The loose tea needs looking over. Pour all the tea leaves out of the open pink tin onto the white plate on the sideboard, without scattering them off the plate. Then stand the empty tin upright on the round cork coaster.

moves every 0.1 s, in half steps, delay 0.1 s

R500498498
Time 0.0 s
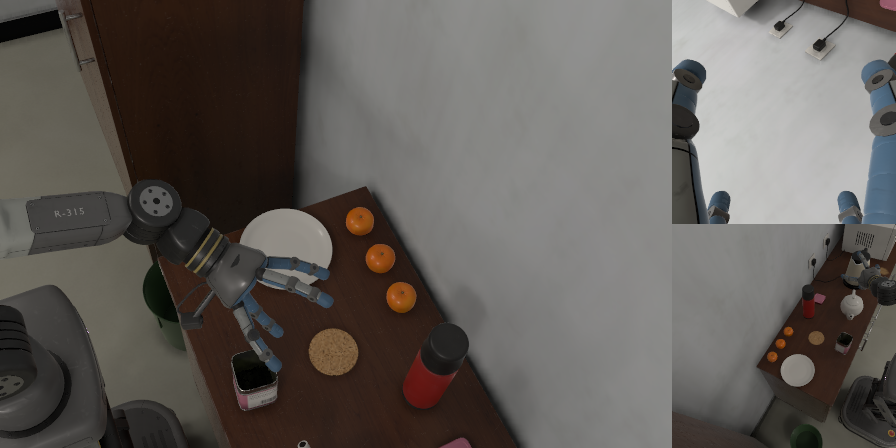C558 R509711348583541461540507592126t500427623i572500623m500572623r428500623e401672341

Ri502500499r498500499
Ri509500496r491500496
Ri512500494r488500494
Ri520500488r480500488
hold
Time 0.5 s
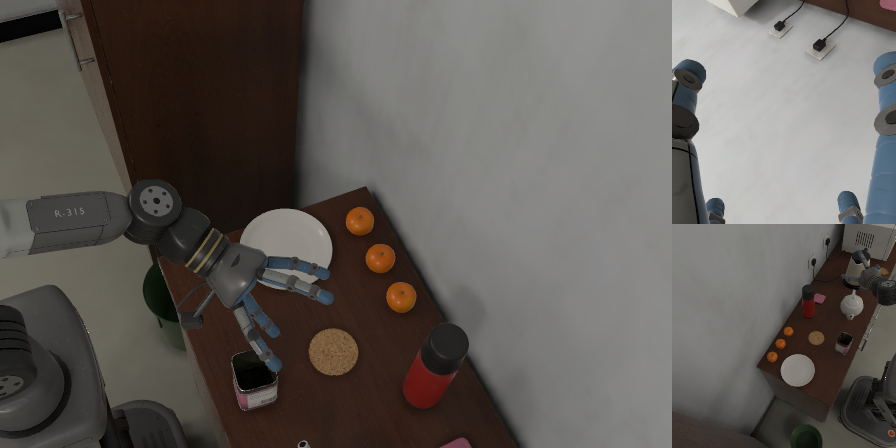C558 R509711348583541461540507592126t500427623i584500618m500572623r416500618e401672341

Ri512500491r488500491
hold
hold
R500500498t500501500m500499500
R500506498493498505500t500505500m500495500
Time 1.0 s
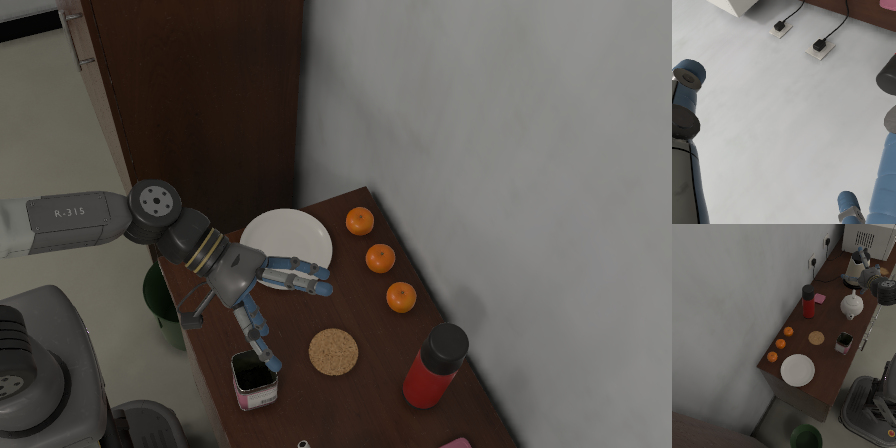C558 R509711348583541461540507592126t500427623i595500610m500572623r405500610e401672341

R502514500484496513500
R503520504477496518500t500505500m500496500
R503526506473494521500t500503501m500496501
R503532506468492525500t500512502i499500501m500481503r501500501
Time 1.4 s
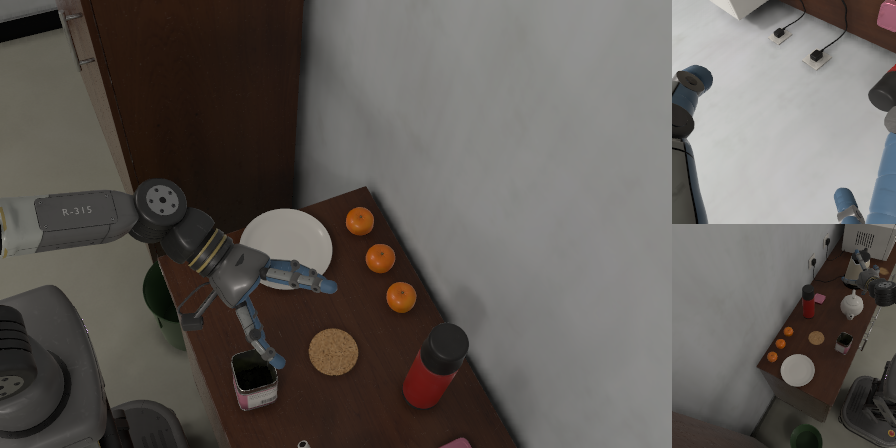C558 R509714349580543459536520591121t500432623i595500610m500567624r405500610e404672342

R501540506464490530500t500503501i501500499m500494501r499500499
R499544508463488532500t500511502i499500501m500482502r501500501
R500546510461488535500t500494498i502500498m500509497r498500498
R498548512461486537500
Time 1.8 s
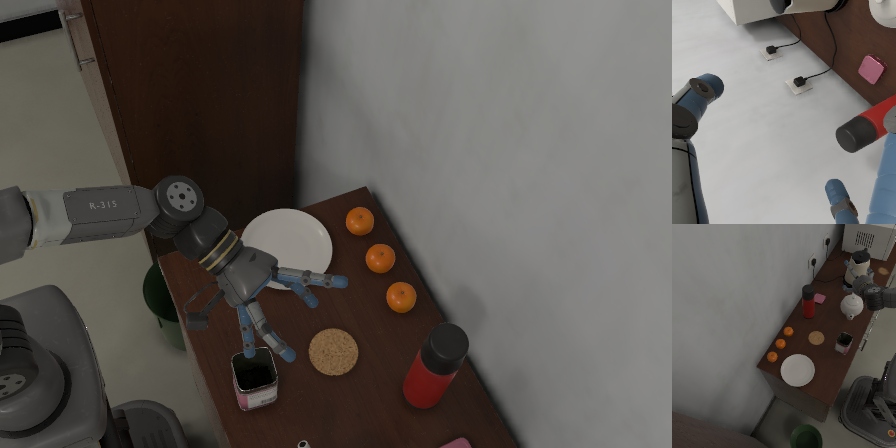C558 R509723351574548452522550584103t500440625i595500610m500556626r405500610e410673346

R496548513466486538500i502500498r498500498
R494550513468484540500t500497499i502500498r498500498
R492552515468484540500
R490552516468482540500
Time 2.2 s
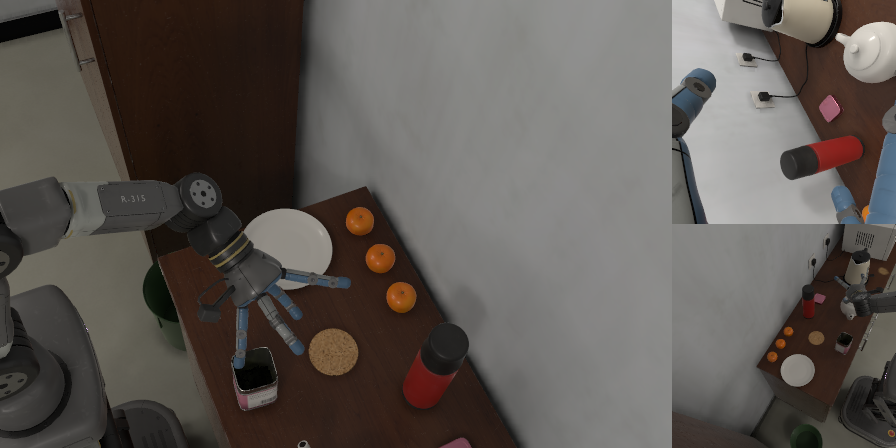C558 R508734354565554446495574567117t500434623i595500610m500564623r405500610e418674351

R488556516470480541500m500501500
R486558516473480543500
R485558519474480543500
R483560519476480542500
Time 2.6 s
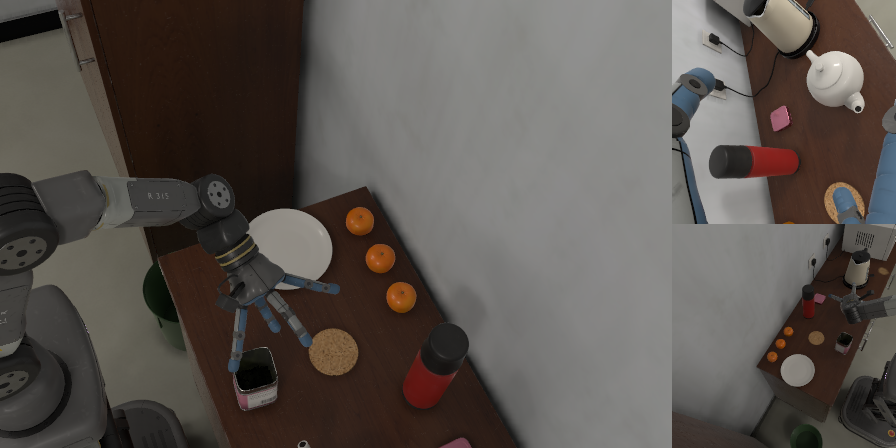C558 R506747358555559441462580546118t500434623i595500610m500566623r405500610e426678357

R483562519477478544500
R483564519479476544500
R479566520481474544500
R477568520483474545500
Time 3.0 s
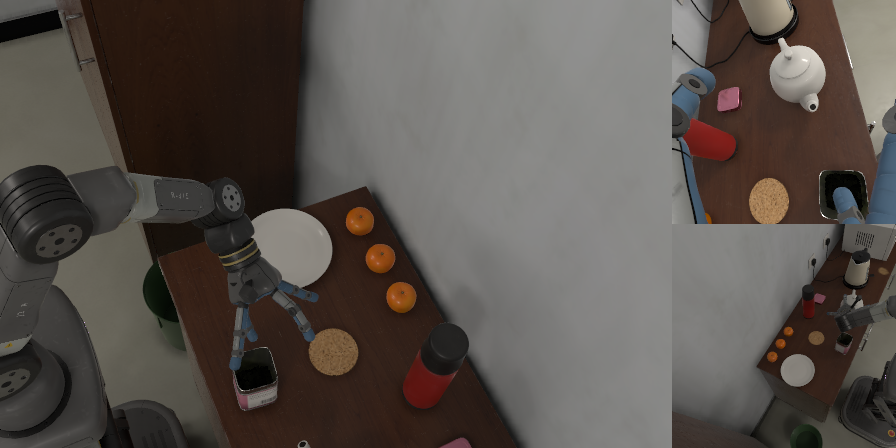C558 R502761362544565438431569523118t500434623i595500610m500566623r405500610e433683364

R477570520485474545500
R477574520487472545500
R475574518489472544500
R474576516489472542500
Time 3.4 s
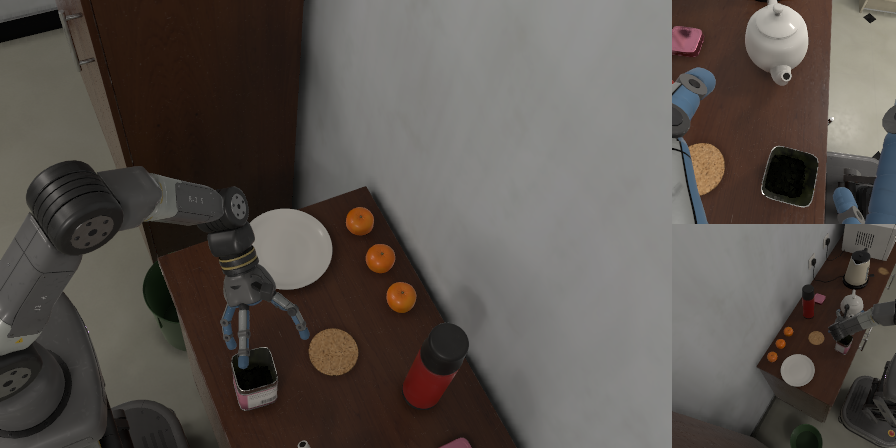C558 R497778367533570437409542499118t500434623i595500610m500566623r405500610e439690371

R474576516492472540500
R476570512496474535500
R479560509497478531500
R485548505498484523500
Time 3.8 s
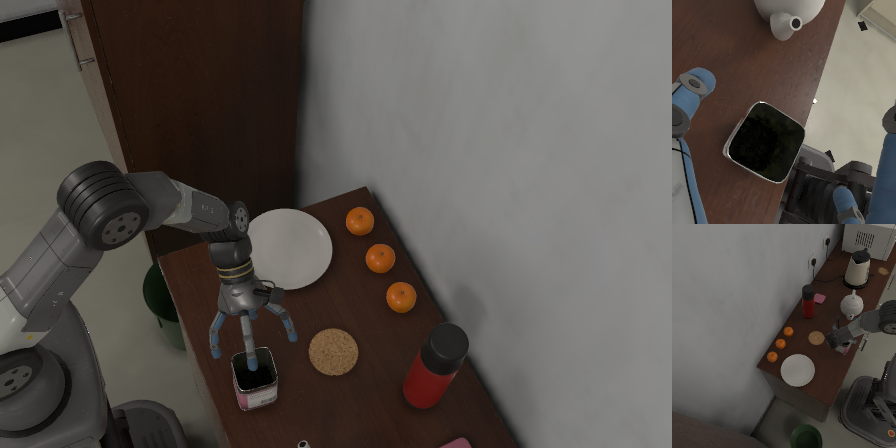C558 R491795371524575438403513477118t500434623i595500610m500566623r405500610e445698378

R490536502500488514500
R494518499501494508500
hold
R500498498
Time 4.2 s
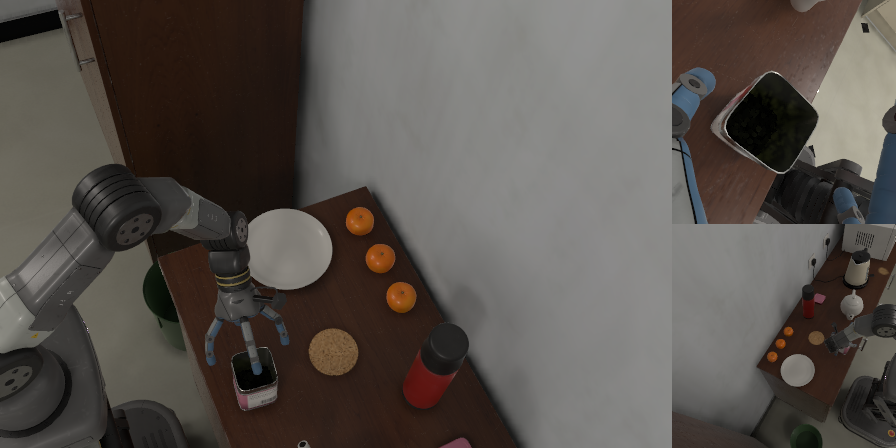C558 R488803372520577439405500469118t500434623i595500610m500566623r405500610e447703380

hold
R499500496t500506500i502500498m500494500r498500498
R501508494496500499500
R503520491493500497500m500494500
R502526489489500496500t500502500m500494500
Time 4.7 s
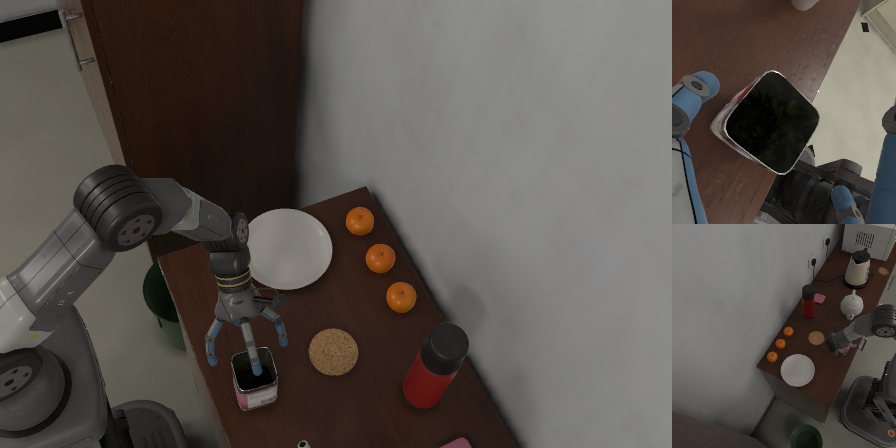C558 R489804372520576438405500469110t500438623i594500610m500562623r406500610e448704381

R500528490483500495500t500501500m500494500
R502530489478500491500t500502500m500494500
R502530488478502491500t500503500m500494500
R502532488481502493500t500504500m500494500
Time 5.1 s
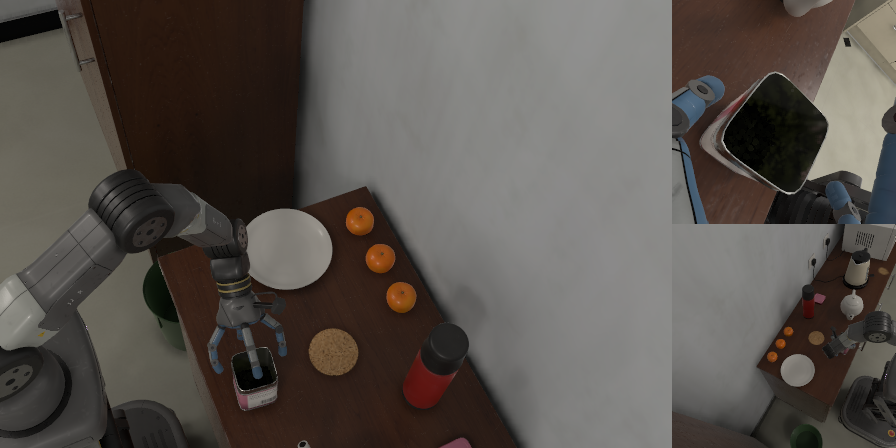C558 R489810370523567429405500469101t500441623i594500610m500556623r406500610e450713385

R502532488485500494500t500504500m500494500
R502526488491500497500t500504500m500494500
R502518489t500504500m500494500
R501510492t500504500m500494500
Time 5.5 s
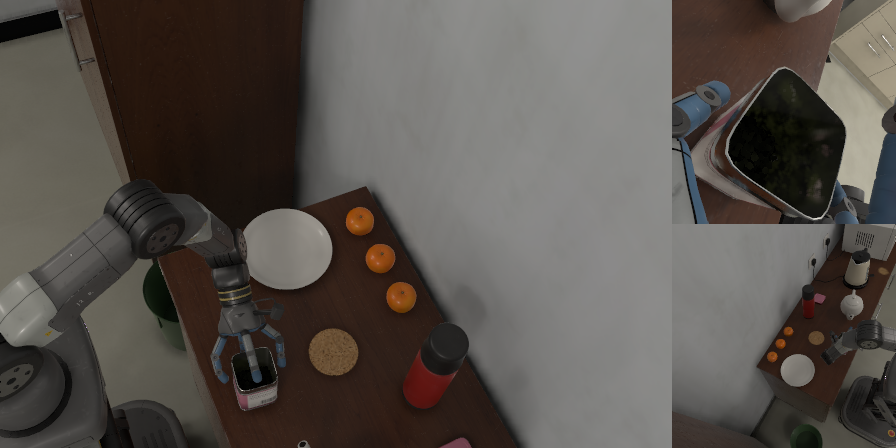C558 R490818367525557422405500470089t500446623i594500610m500548623r406500610e453725388

Rt500504500m500494500
Rt500504500m500495500
Rt500504500m500495500
Rt500504500m500495500
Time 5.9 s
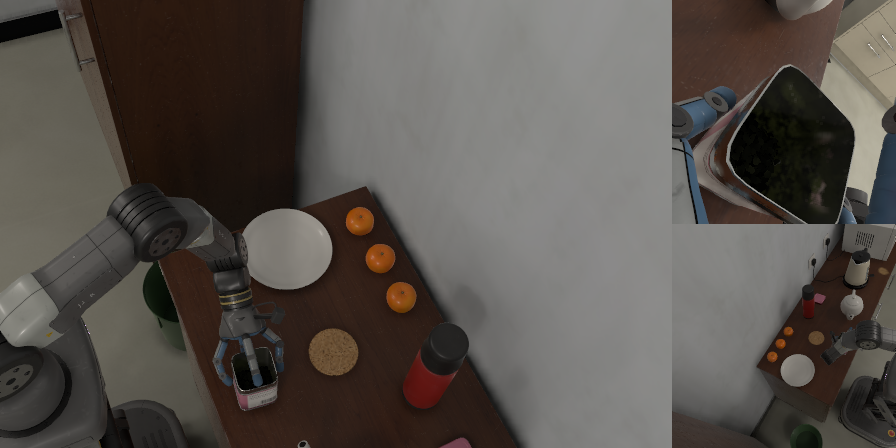C558 R490819367525557422405500470078t500451623i594500610m500542623r406500610e453725388

Rt500504500m500495500
Rt500505500m500495500
Rt500501500m500499500
Rt500512499i501500499m500484497r499500499
Rt500523495i498500502m500469489r502500502
Rt500531491i495500504m500460481r505500504
Ri494500505r506500505
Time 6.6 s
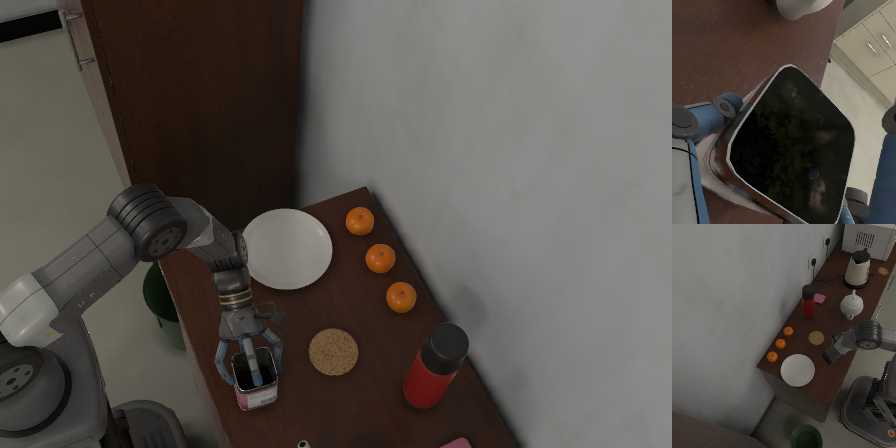C558 R490819367525557422405500470068t500456623i593500611m500537623r407500611e453725388

Rt500532490i494500504m500459480r506500504
Ri495500504r505500504
R497496496t500531490i496500503r504500503
Ri495500503r505500503
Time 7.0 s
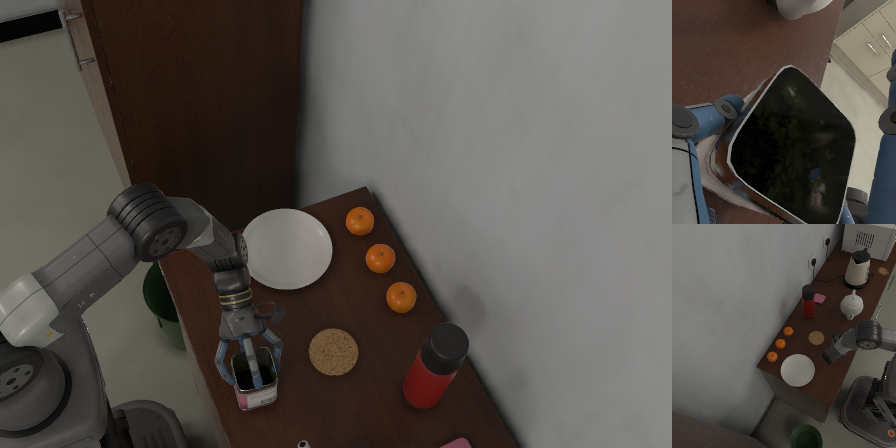C558 R490819367525557422405500470067t500457623i587500616m500537623r413500616e453725388

R499496496i498500501r502500501
hold
Ri498500501r502500501
Ri496500502r504500502
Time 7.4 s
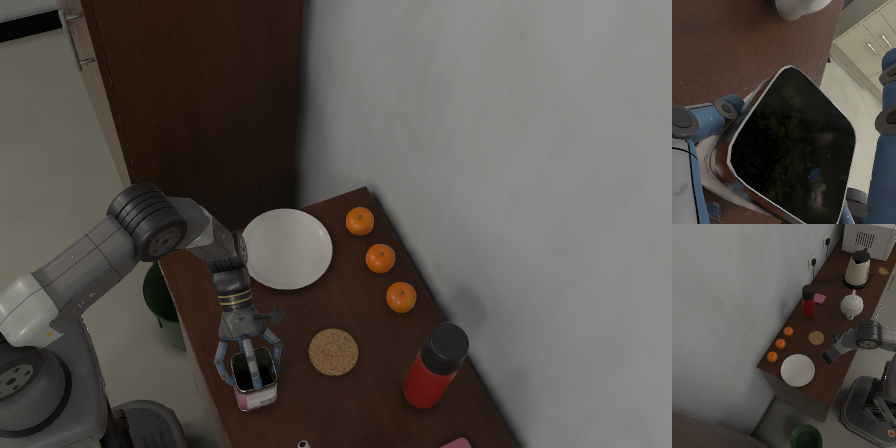C558 R490818367525557422405500470067t500457623i584500618m500537623r416500618e453725388

R500488500
R500470500
R499448508500498498500i497500502r503500502
R502428524501496496500
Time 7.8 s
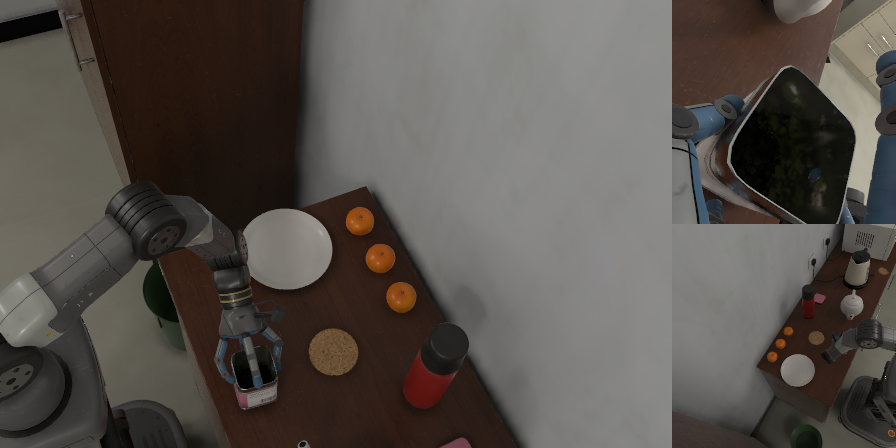C558 R490816367525557422405500470067t500457623i580500620m500537623r420500620e452722388

R507424545504492489500
R513432569509488478500
R516450585512484474500i501500499m500458479r499500499
R517468590516482473500
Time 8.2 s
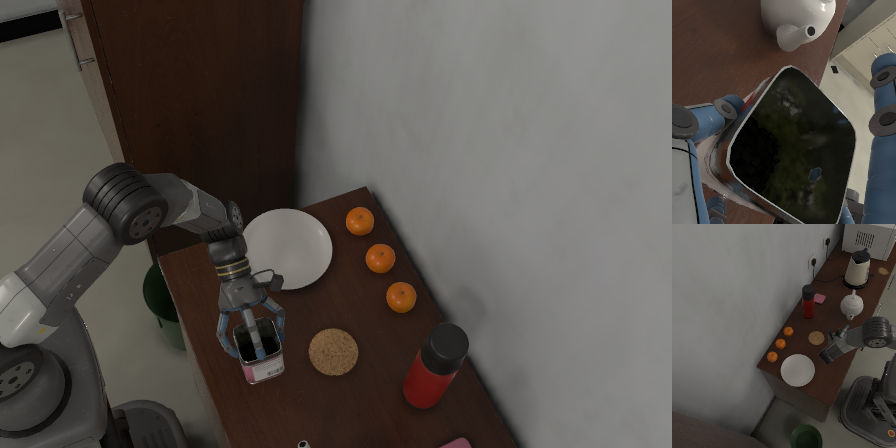C558 R492801377535557426407510464067t500457623i578500621m500537623r422500621e446712389

R516482589518480473500
R517490590520480474500i499500500r501500500
R517496590522480476500
R516500589525480478500i497500501r503500501
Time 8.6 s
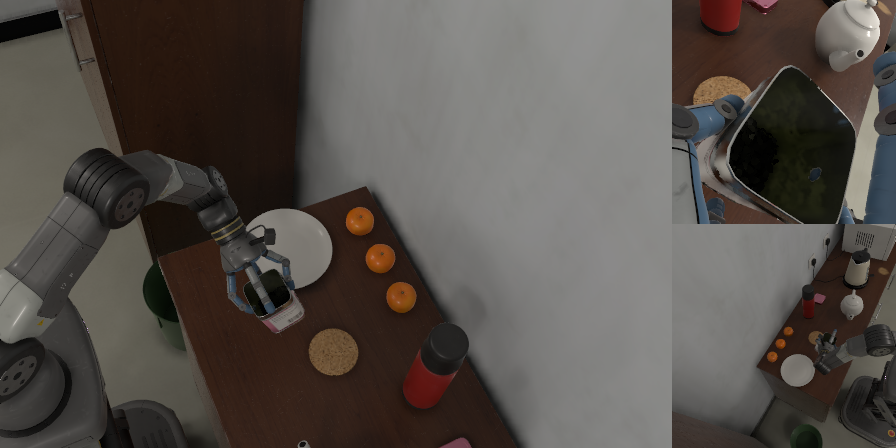C558 R497797398556557440417533454067t500457623i579500621m500537623r421500621e440712394

R516504589527480481500
R516506589528480483500
R518508586530480485500
R518510586530480487500
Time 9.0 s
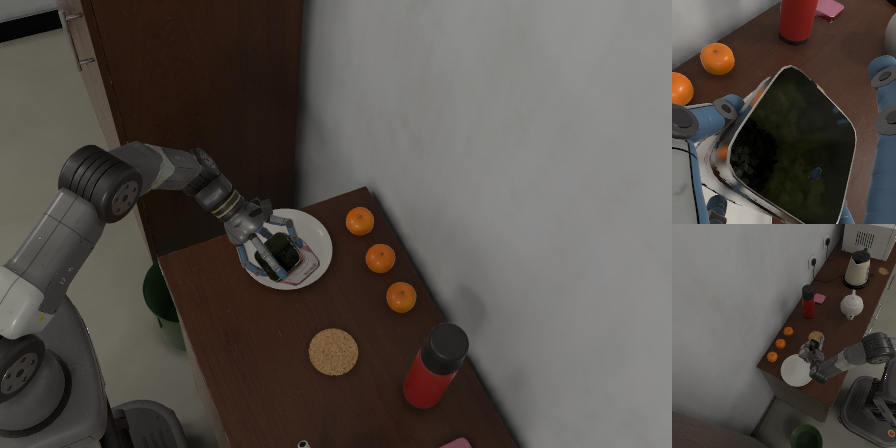C558 R501798421573557463433556451067t500457623i576500622m500537623r424500622e436718399

R518512584531480489500
R515514583533480491500
R517516580534480495500
R516516576532480497500
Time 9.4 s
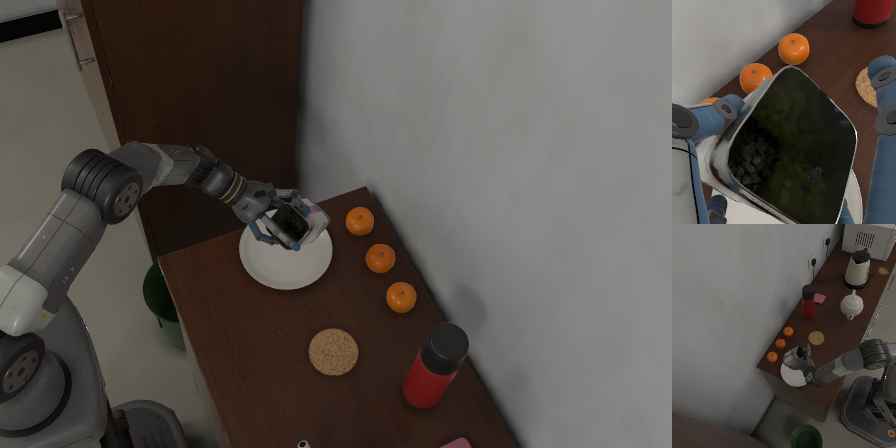C558 R505802439581557485443570457067t500457623i576500622m500537623r424500622e435723401

R516520572533480501500
R515524570535478502500
R516528562533480505500
R512534551530482507500
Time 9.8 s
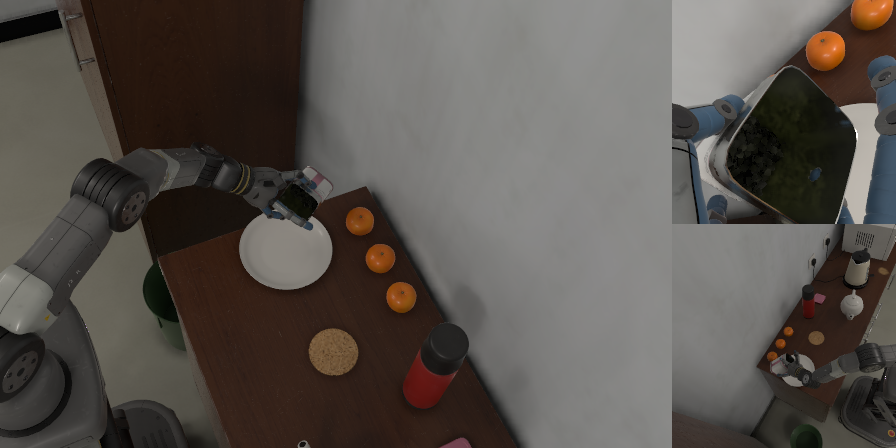C558 R509807456581557511449579467067t500457623i576500622m500537623r424500622e437731402

R510538535525484506500
R507538517519486505500
R503526506513492504500
R502510500507496503500
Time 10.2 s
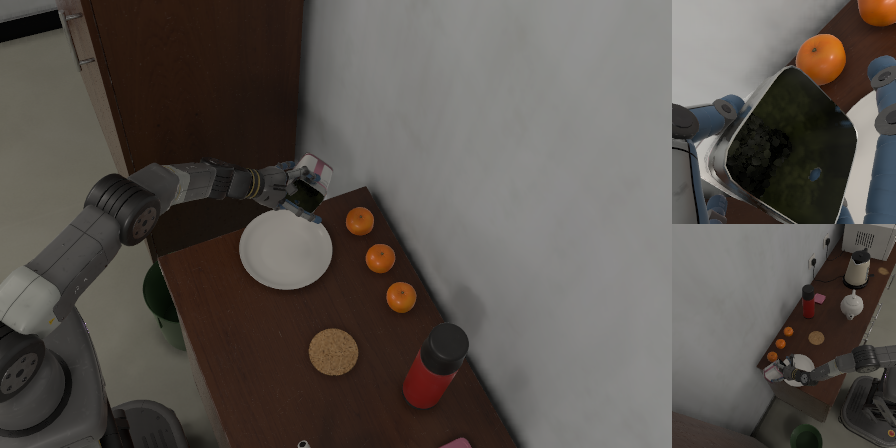C558 R511815466576557531448582475067t500457623i576500622m500537623r424500622e440739401

hold
R499496496
hold
hold
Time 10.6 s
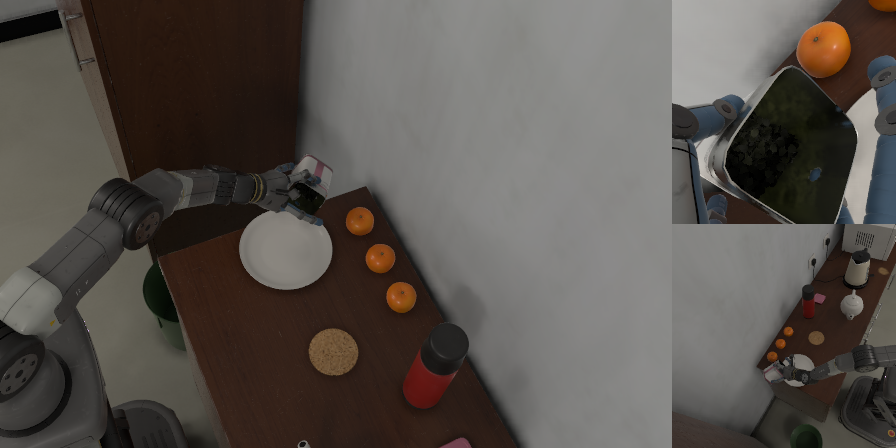C558 R511817466574557534448582477067t500457623i576500622m500537623r424500622e441740401

hold
hold
hold
hold
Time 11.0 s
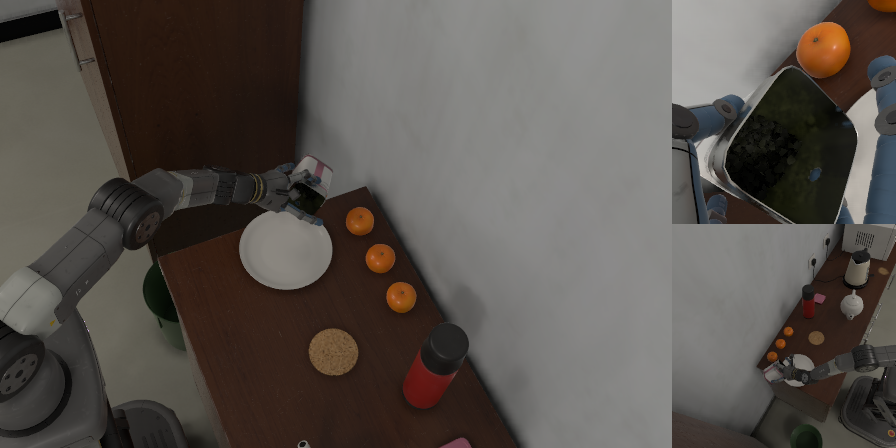C558 R511817466574557534448582477067t500457623i576500622m500537623r424500622e441740401

hold
hold
hold
R501504494512508502500
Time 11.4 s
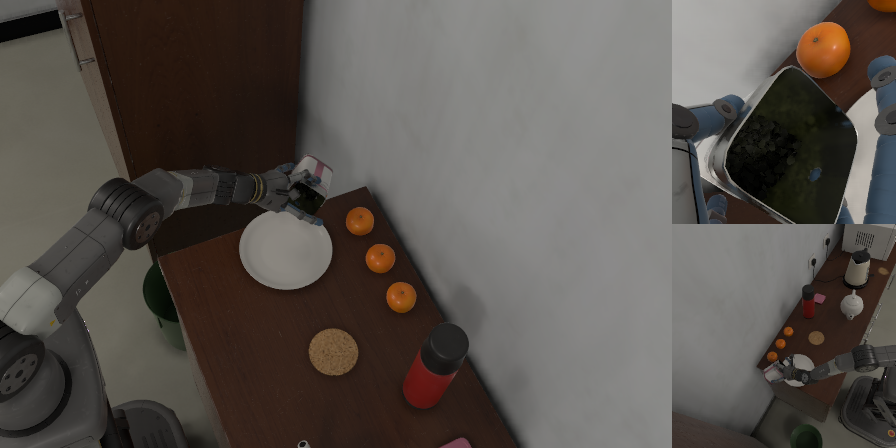C558 R511817466574557534448582477067t500457623i576500622m500537623r424500622e441740401

R505510491525516504500
R506510489531520505500
R506506487531520505500
R504506487531518505500
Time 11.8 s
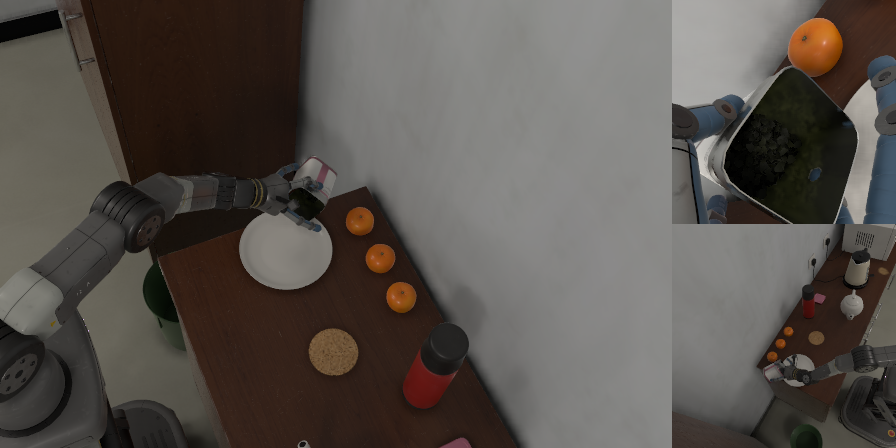C558 R512819465576554535444583494067t500457623i576500622m500537623r424500622e441743401

R504504487533518505500
R504500485533518503500
R503500483533516501500
R501498484533516501500
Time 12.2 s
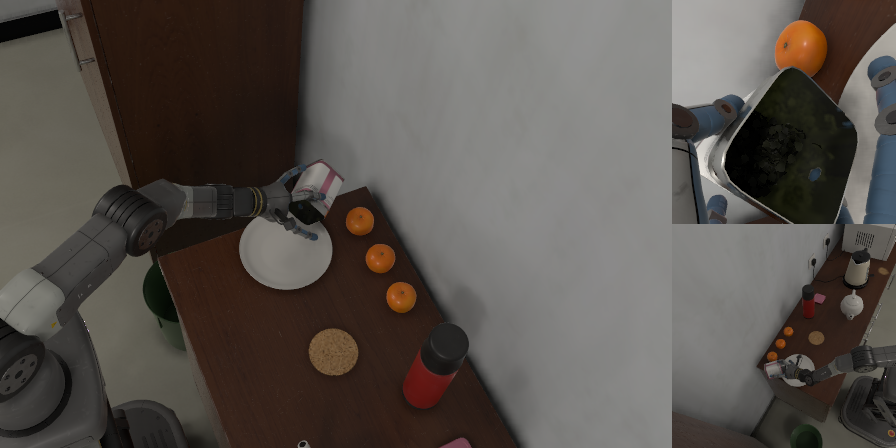C558 R513820463580547537443578525067t500457623i576500622m500537623r424500622e442745400

R501496484531514501500
R499492484528512499500
R500492486526510500500
R500490488522508498500
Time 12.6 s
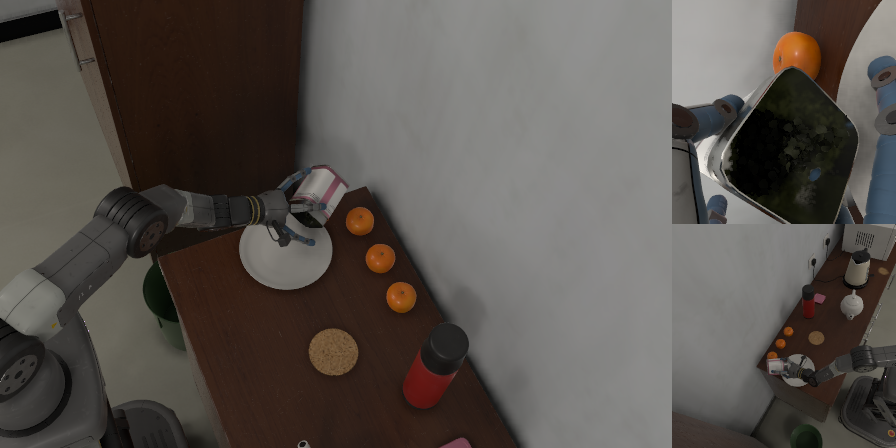C558 R514820460583540538446571545067t500457623i576500622m500537623r424500622e442745400

R498490488520508499500
R489488494520506499500
R480488501518506497500
R464490502514504498500
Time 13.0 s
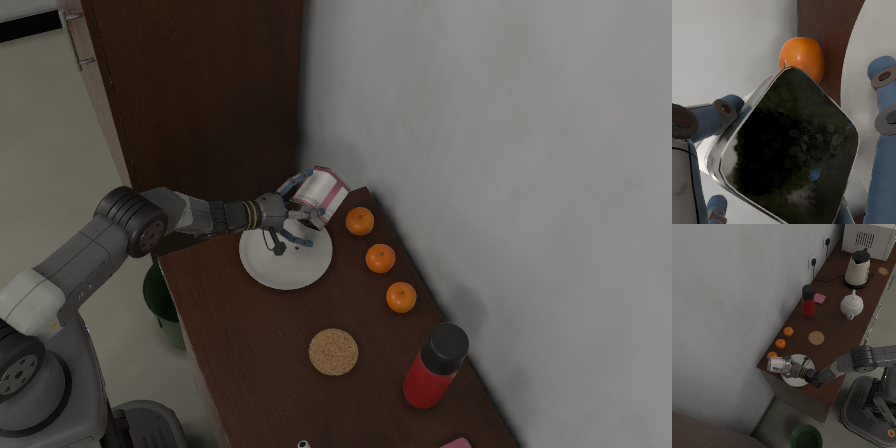C558 R513819458586533539449563558067t500457623i576500622m500537623r424500622e442745400

R447492500512502498500
R442492489506502499500
R445494472
R460494454498500500500
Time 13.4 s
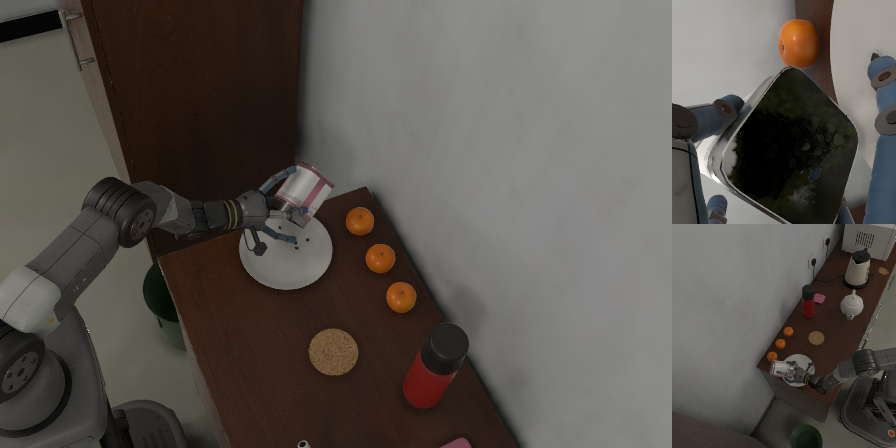C558 R503817458587529540451559564067t500457623i576500622m500537623r424500622e437742403

R483494442
R508494436
R530492436
R550492447504502499500
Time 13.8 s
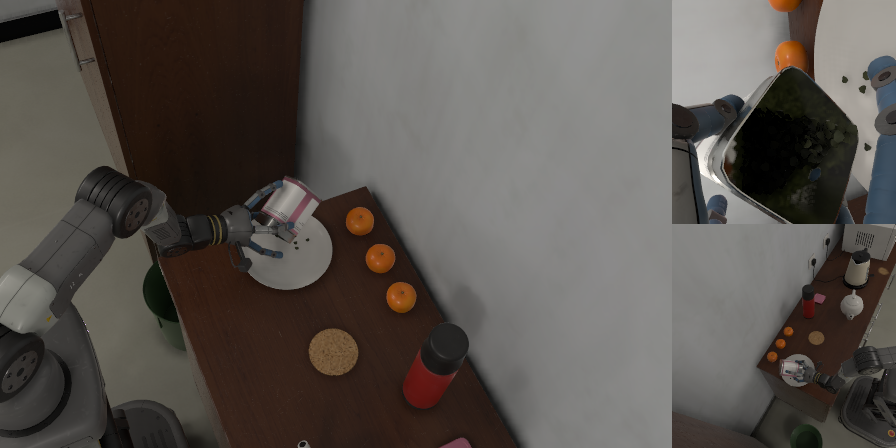C558 R499816447587530539451559564067t500457623i576500622m500537623r424500622e438735402

R563490461508502497500
R565490486510502496500
R558490507512502496500
R541492530512502496500
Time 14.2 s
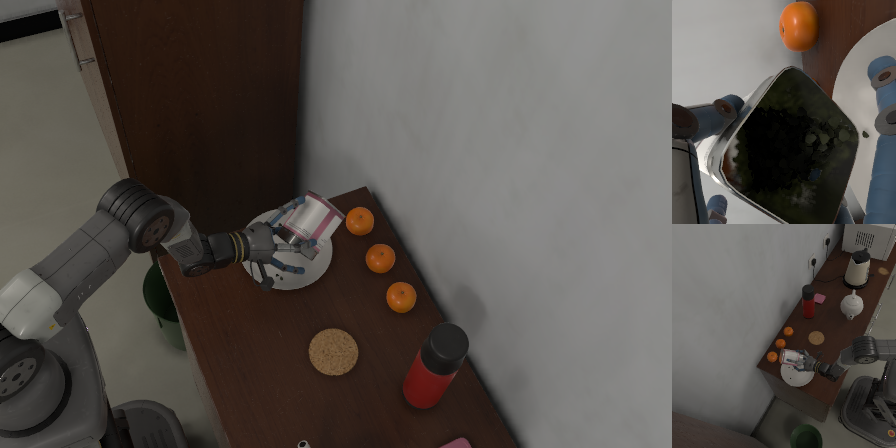C558 R513815440588526540452556568067t500457623i576500622m500537623r424500622e448737396

R523496545511502494500
R497498555511502494500
R473498557510502496500
R451496548506500497500
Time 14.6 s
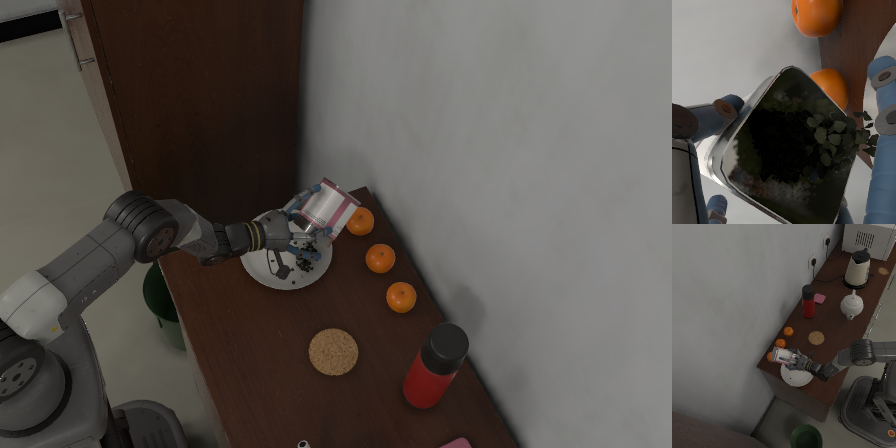C558 R517815449589521540455553572067t500457623i576500622m500537623r424500622e446743397

R439496534504500497500
R433496513502500500500
R436496492
R449496470498500500500
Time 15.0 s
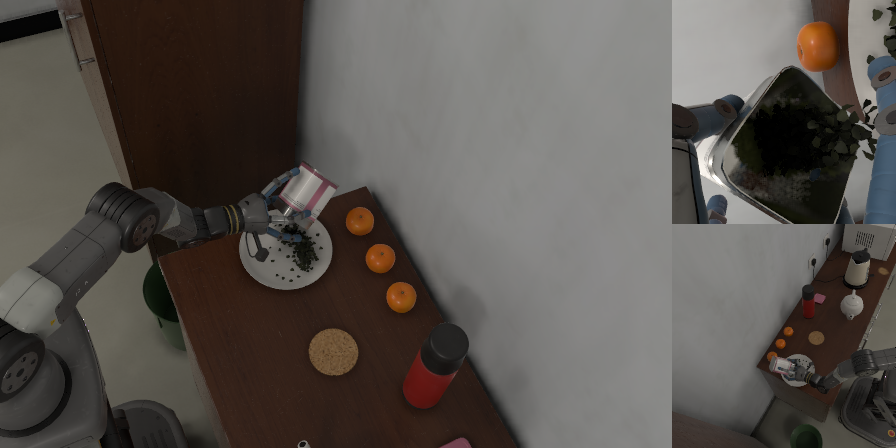C558 R505815457590518540456551574067t500457623i576500622m500537623r424500622e438744403

R464496451496500501500
R488494439
R514494435
R537494439502500500500
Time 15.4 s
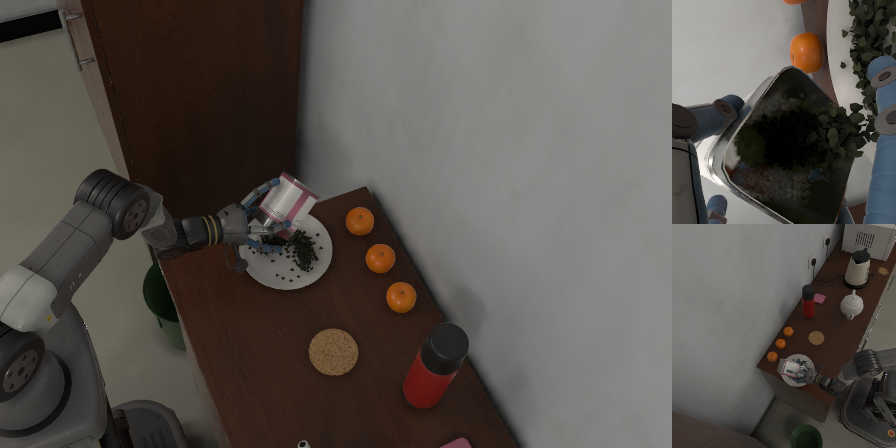C558 R498814446589520540456552573067t500457623i576500622m500537623r424500622e438737402

R553494449504500499500
R562492468508502497500
R563492490511502494500
R553492512513502494500
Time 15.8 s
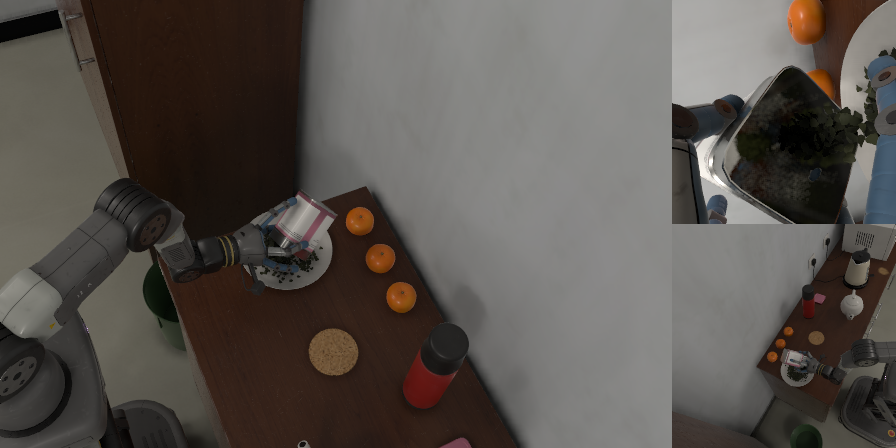C558 R510813438590517541457550575067t500457623i576500622m500537623r424500622e447739397

R539494530515502493500
R518496546515500493500
R496498551511500494500
R481498544509500494500
